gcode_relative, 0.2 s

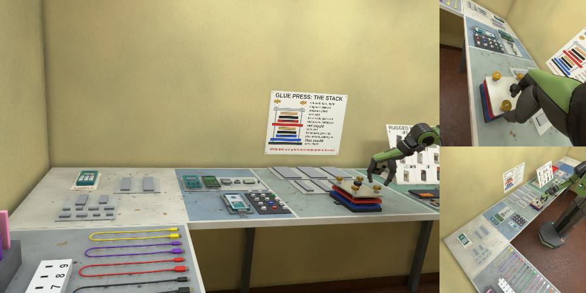R 295 -256 111, 3 0 -100, 98 -21 2, 22, tips 15 22 124, 15 73 126, 6 44 74, -10 40 66. Base. Camera 533 1052 478, 28 -93 -23, -95 -30 7

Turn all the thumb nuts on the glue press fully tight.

G91 G1 X-0.4 Y-0.4 Z-11.7 A0.0 B0.0 C0.3 S21.4
